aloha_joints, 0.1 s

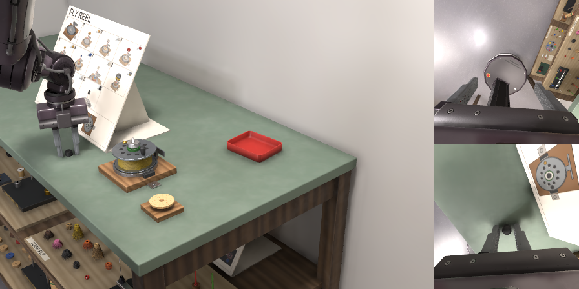R joints 27 -10 24 52 52 -65 120, 519 -296 14, 0 0 -100, -12 -99 0, 28. L joints -27 17 -24 135 12 -104 42, 272 143 190, 0 0 -100, 42 -91 0, 110. Torso joints 931. Base. Camera -707 -124 623, 81 -37 -45, -43 -90 -2
[-0.476, 0.291, -0.420, 2.356, 0.207, -1.807, 0.735, 1.00, 0.478, -0.176, 0.425, 0.914, 0.904, -1.142, 2.093, 0.25, 0.931, 0.000, 0.000, 0.000]

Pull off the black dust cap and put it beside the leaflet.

[-0.477, 0.291, -0.420, 2.356, 0.207, -1.807, 0.736, 1.00, 0.478, -0.175, 0.425, 0.913, 0.903, -1.143, 2.092, 0.32, 0.931, 0.000, 0.000, 0.000]
